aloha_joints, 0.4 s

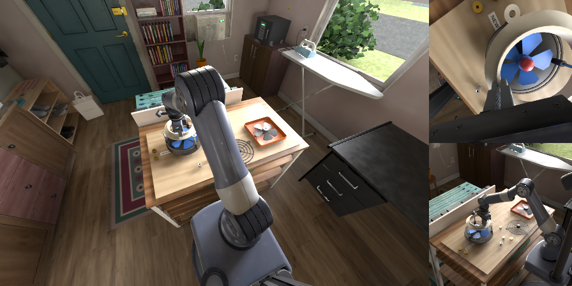R joints -11 46 72 0 62 -68, 574 101 199, 0 0 -100, 98 -20 0, 5. Torso joints 578. Base. Head -22 52. Camera 11 126 796, 57 -23 -79, -37 -93 0
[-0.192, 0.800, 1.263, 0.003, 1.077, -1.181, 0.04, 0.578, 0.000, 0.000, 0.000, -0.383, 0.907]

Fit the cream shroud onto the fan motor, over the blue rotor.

[-0.191, 0.837, 1.277, 0.002, 1.024, -1.181, 0.04, 0.578, 0.000, 0.000, 0.000, -0.380, 0.904]
